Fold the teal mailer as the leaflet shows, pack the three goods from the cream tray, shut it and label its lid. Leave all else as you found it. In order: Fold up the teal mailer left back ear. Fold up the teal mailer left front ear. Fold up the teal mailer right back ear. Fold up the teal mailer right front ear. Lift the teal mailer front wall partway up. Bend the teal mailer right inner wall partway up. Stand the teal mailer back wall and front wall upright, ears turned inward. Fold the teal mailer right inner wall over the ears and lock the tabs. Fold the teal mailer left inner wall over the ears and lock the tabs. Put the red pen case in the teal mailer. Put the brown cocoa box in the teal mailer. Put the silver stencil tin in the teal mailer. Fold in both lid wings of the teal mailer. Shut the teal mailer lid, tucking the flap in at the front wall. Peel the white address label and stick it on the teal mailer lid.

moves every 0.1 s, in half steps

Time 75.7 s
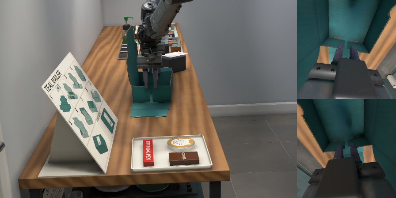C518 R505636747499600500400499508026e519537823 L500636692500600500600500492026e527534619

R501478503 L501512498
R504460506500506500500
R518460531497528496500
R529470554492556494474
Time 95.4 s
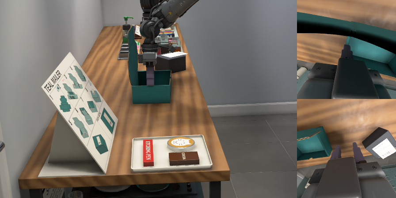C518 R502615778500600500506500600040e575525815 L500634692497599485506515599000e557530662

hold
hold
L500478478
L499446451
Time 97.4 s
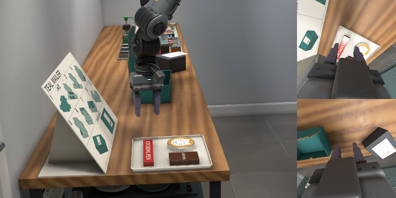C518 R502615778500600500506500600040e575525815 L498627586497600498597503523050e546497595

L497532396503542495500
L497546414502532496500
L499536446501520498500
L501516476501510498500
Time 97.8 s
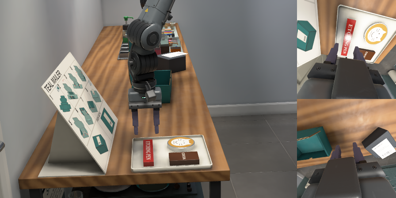C518 R502615778499600500506500600040e575525815 L497634571499600500600501503050e532501590

L502506492
hold
hold
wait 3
L501500503
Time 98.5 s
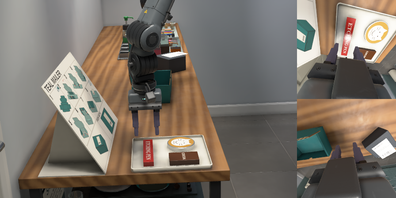C518 R502615778500600500506500600040e575525815 L497635570500600501600500502050e531501590

L501502503
hold
hold
hold
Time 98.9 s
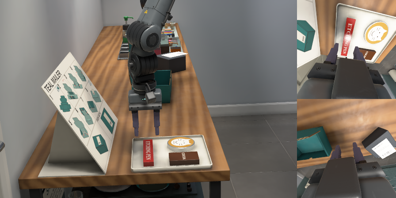C518 R502615778500600500506500600040e575525815 L497635570500600501600500502050e531502590

L501536503
L502568505
L499570511
L501552503
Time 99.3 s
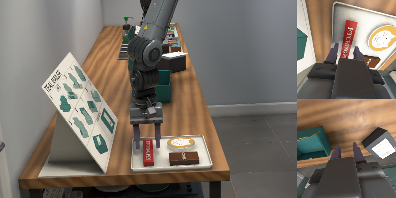C518 R502615778499600500506500600040e575525815 L497648571500600501600500502050e527511594

L501534498
L500520500498502499497
hold
L500502500500500500500
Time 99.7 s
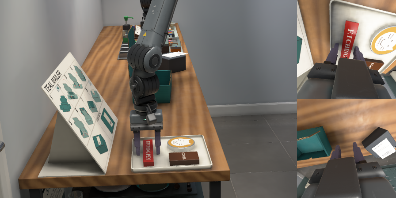C518 R502615778500600500506500600040e575525815 L497651571500600500600500501047e524516597

hold
L500500500500500500497
hold
L501500498500500500497
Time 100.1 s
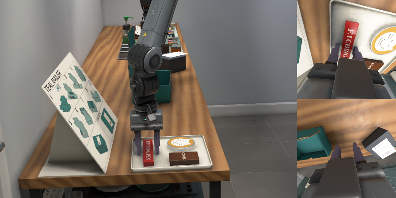C518 R502615778500600500506500600040e575525815 L498651571500600500600500501041e523516597

hold
L500500500500500500497
hold
L500500500500500500497
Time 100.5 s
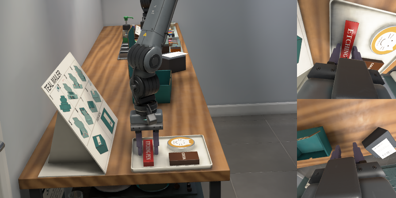C518 R502615778500600500506500600040e575525815 L498651571500600500600500501035e523516597

hold
L500500500500500500497
hold
L500500500500500500497
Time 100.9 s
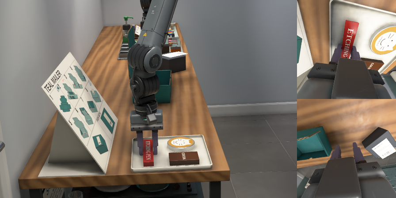C518 R502615778500600500506500600040e575525815 L498651571500600500600500501032e523516597

hold
L500500500500500500497
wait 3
L500448500
L501398503e561408456
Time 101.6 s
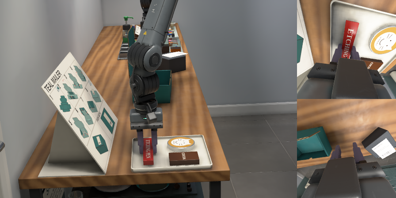C518 R502615779499600500506500600040e575525815 L497647572500600500600500501029e526512595

L504382511
L503394535
L504430573
L510466603502502501500e565488527
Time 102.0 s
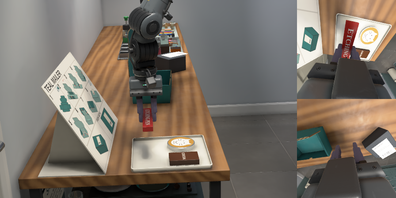C518 R502615778500600500506500600040e575525815 L498626579500600500600500501029e538493588

L515490621e572520548
L517498621500502500500e558520546
L511498619e541516535
L511500619500504500500e533518534
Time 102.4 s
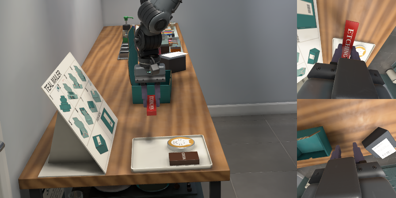C518 R502615778500600500506500600040e575525815 L501624602500600500600500500029e551496598

L515500621e530518535
L515500621502502501500
L513500620
L511500619500502500500
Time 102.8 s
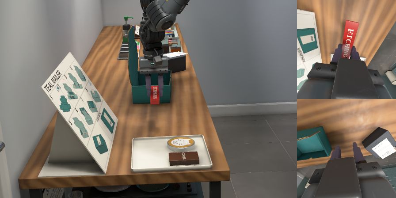C518 R502615778500600500506500600040e575525815 L505624631500600500600500498029e557501606

L513500620500502500500
L513500620502502501500
L514498618
L514498618499504502500e497544539
